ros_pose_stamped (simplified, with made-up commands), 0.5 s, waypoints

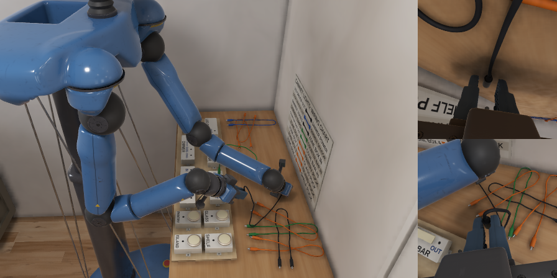R 442 -61 198, 58 49 -65, 64 -77 0, 10. L 615 153 23, 29 57 -77, -89 45 0, 25. Base. Camera 436 -912 1059, -10 80 -60, 99 13 1
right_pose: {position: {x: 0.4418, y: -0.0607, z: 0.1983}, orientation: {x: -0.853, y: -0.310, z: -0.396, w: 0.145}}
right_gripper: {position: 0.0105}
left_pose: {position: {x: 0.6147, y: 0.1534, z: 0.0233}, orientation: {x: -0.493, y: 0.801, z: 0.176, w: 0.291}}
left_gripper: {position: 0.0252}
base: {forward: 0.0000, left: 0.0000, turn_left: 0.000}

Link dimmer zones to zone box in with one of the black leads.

right_pose: {position: {x: 0.4415, y: -0.0609, z: 0.1985}, orientation: {x: -0.852, y: -0.310, z: -0.396, w: 0.145}}
right_gripper: {position: 0.0004}
left_pose: {position: {x: 0.6174, y: 0.1576, z: 0.0175}, orientation: {x: -0.493, y: 0.801, z: 0.176, w: 0.292}}
left_gripper: {position: 0.0002}
